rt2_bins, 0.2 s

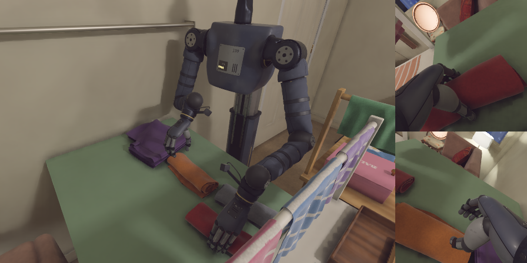R 419 -9 912, 7 17 -98, 99 -16 4, 54, tips 15 12 124, 21 81 125, 4 81 125, -13 82 122, -28 84 109. L 547 297 818, 0 -14 -99, -100 -1 0, 87, tips 15 2 126, 21 -99 126, 4 -102 125, -13 -98 122, -28 -98 106. Base. Camera 909 486 1441, -66 -54 -53, -65 76 3

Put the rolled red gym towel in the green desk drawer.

0 128 128 128 128 128 128 112 128 128 128 128 128 128 128 128 128 128 128 128 128 128 128 128 128 128 128 128 128 52 128 119 129 128 133 129 128 131 128 128 129 129 128 128 128 128 128 128
